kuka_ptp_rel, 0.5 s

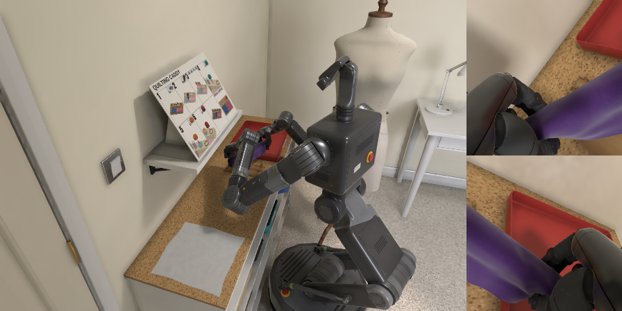R joints 29 3 -26 118 -5 -102 25, 480 -88 82, 7 0 -100, 100 0 7, 12, tips 15 27 125, 25 55 127, 6 52 126, -10 41 65, -21 39 58. L joints 45 29 -45 118 20 -95 52, 492 125 81, 7 0 -100, -100 0 -7, 12, tips 15 -27 124, 24 -53 126, 6 -55 125, -10 -40 65, -21 -39 59. Torso joints 251. Base. Camera -437 1030 961, 60 -58 -55, -71 -71 -3

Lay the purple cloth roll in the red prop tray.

R: PTP_REL {A1 9.19, A2 11.75, A3 1.15, A4 -12.38, A5 18.94, A6 11.25, A7 -2.97}
R: GRIP(0.2)
L: PTP_REL {A1 5.38, A2 -10.99, A3 -3.68, A4 -12.61, A5 -6.89, A6 -2.77, A7 4.89}
L: GRIP(8.0)
SET_base({forward -0.1, left 0.1, turn_left 0.05})
